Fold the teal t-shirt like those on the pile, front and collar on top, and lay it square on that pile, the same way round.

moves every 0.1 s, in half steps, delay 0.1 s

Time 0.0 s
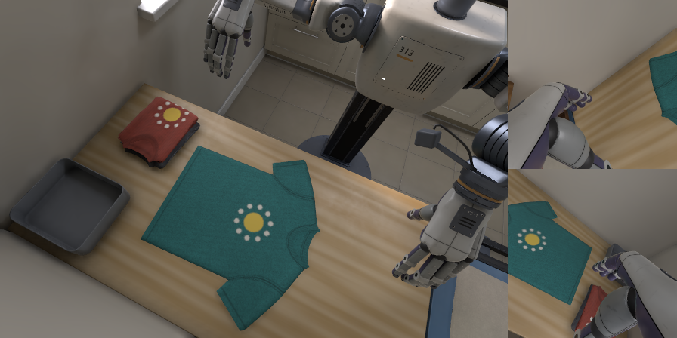C562 R496604378500600500457500410096t515488623i521606624m504606625r487607622l472604602e495607464 L577615275500600500543500590096t515512623i521394624m504394625r487393622l472396602e664599297

hold
R498500500
R492502497498500498500
R480504493496502496500
R465508490493504492500
R451512485491506489500
R440520478489506487500e493540484
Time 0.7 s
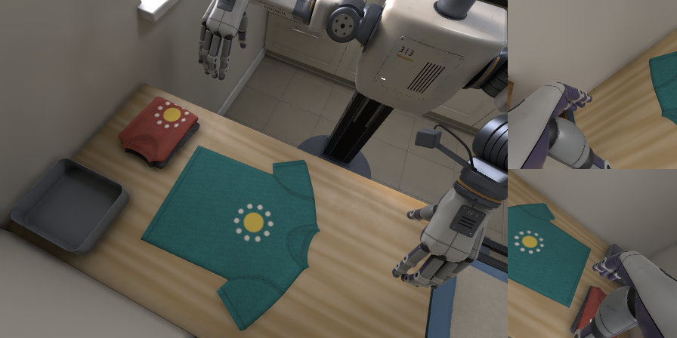C562 R492605376504600497455499411096t515488623i521606624m504606625r487607622l472604602e495610463 L577615275500600500543500590096t515512623i521394624m504394625r487393622l472396602e664599297

R430528473487506487500e492548476
R423536463487506487500e489554463
R421548453489506487500e491556458
R422558441491504487500e491554449
R425566431493502488500e490546437
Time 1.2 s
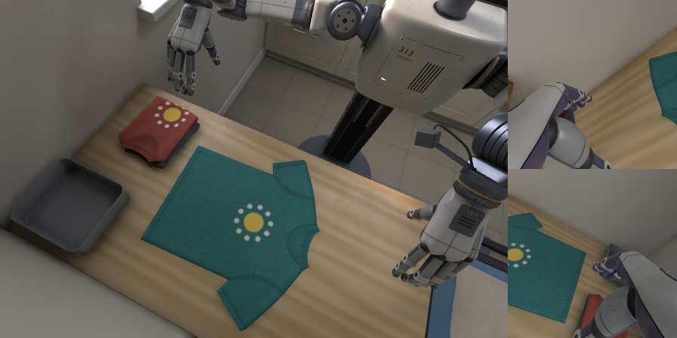C562 R473614367516598486450496413096t515488623i521606624m504606625r487607622l472604602e492623454 L577615275500600500543500590096t515512623i521394624m504394625r487393622l472396602e664599297

R432572418495500492500e491544428
R444572410498498496500e493534422
R455572403502496500500e495522418
R465566398504494506500e496510416
R473560398507494510500e498502414
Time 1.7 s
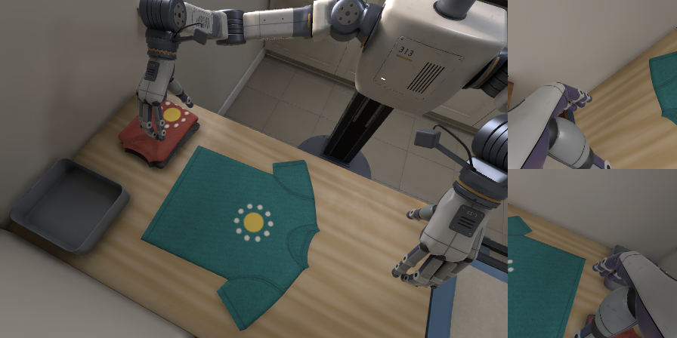C562 R460630348522596485451497413096t515488623i521606624m504606625r487607622l472604602e490630438 L577615275500600500543500590096t515512623i521394624m504394625r487393622l472396602e664599297

R481550403509494513500e501492420
R488538411509492517500e503486424
R491524420509492519500e505482429
R491516432509492519500e508482437
R492508444507494518500e507478449
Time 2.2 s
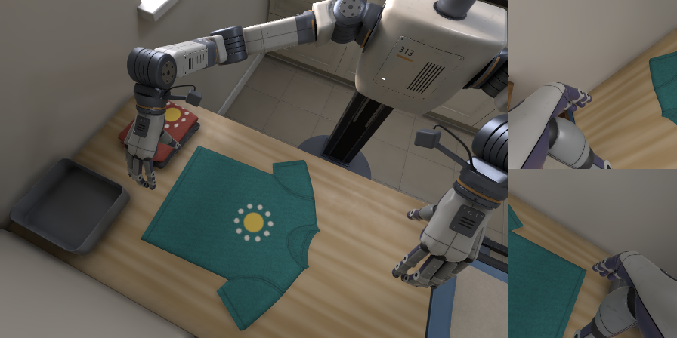C562 R454642322510599495458500409096t515488623i521606624m504606625r487607622l472604602e491627413 L577615275500600500543500590096t515512623i521394624m504394625r487393622l472396602e664599297

R493504456507496516500e505476462
R494500468505498512500
R497498482503498508500
hold
R500500498
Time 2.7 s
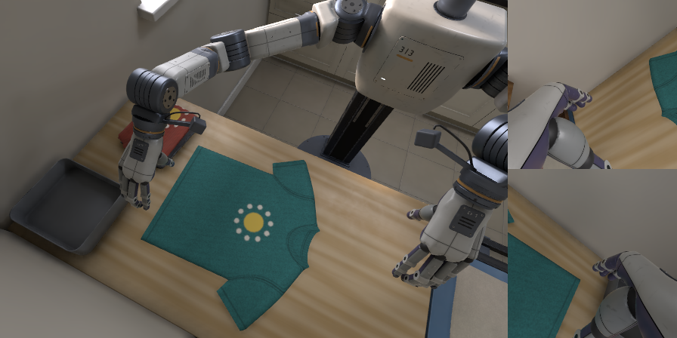C562 R452643314501600500461500408096t515488623i521606624m504606625r487607622l472604602e492623406 L577615275500600500543500590096t515512623i521394624m504394625r487393622l472396602e664599297

hold
hold
R500502500t500502501i500498501m500498500r500498500l500498501 L490506499t500498501i500502501m500502500r500502500l500502501
R498504498t500512501i500488501m500488500r500488500l500491505 L480512499t500489501i500512501m500512500r500512500l500509505
R496508496t500511501 L466520500r500512500
R496512494t500513500i500488500m500488500r500489500 L456526497500498500500t500487500i500512500m500512500r500512500
